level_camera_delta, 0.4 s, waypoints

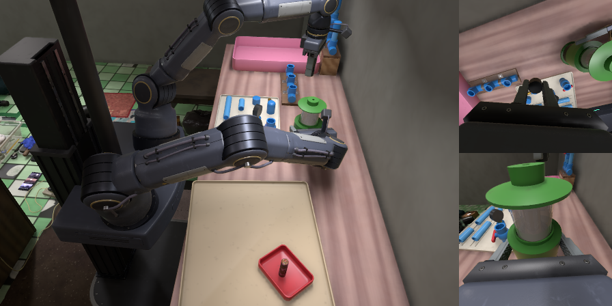R 258 678 842, -7 37 92, 100 0 7, 89. L 277 553 1003, 0 100 0, -45 0 -89, 27. Base. Camera 1587, 0 68 73, 100 0 0

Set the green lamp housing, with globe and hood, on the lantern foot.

R499531499500500500490 L500500500500500500490
